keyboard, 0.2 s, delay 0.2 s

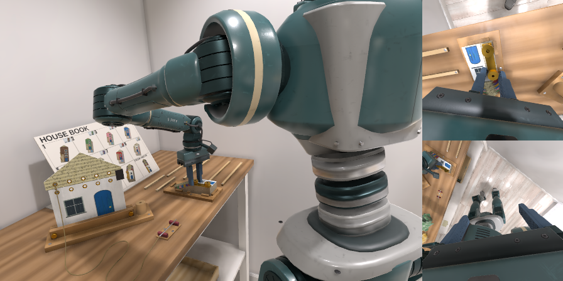R 289 -40 723, 0 100 0, 94 0 34, 110. L -78 377 809, 0 100 0, -75 0 -66, 28. Base. Camera 438, -1 27 96, 100 5 0

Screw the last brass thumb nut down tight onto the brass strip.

L> i1 q22
